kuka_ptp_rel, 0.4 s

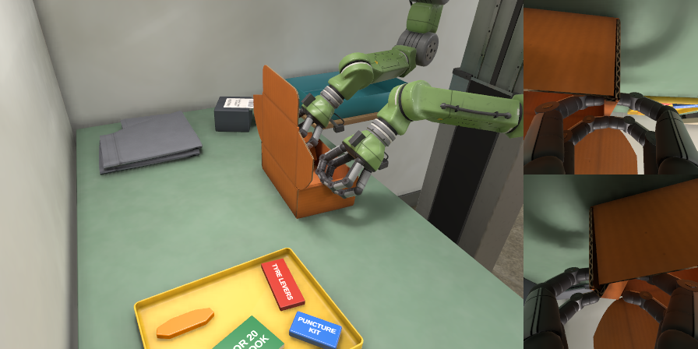R joints -24 -36 27 104 142 64 113, 458 -107 63, 72 0 -70, 12 99 13, 38, tips 19 -24 130, 18 31 131, -18 24 130, -18 -24 130. L joints -23 -31 17 112 141 65 106, 459 121 69, 72 3 -69, -7 100 -4, 5, tips 19 7 130, 18 -14 129, -18 -7 130, -18 3 130. Torso joints 767. Base. Camera 806 719 540, -26 -80 -54, -95 32 0

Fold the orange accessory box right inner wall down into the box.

R: PTP_REL {A1 -2.15, A2 0.14, A3 1.85, A4 1.14, A5 -5.46, A6 6.15, A7 1.32}
R: GRIP(30.0)
R: SET_thumb({thumb_x 0.0, thumb_y 2.1, thumb_z -1.0})
R: SET_index({index_x 0.0, index_y -3.5, index_z -1.7})
R: SET_middle({middle_x 0.0, middle_y -5.9, middle_z -2.1})
R: SET_ring({ring_x 0.0, ring_y 4.7, ring_z -1.7})
L: GRIP(0.0)
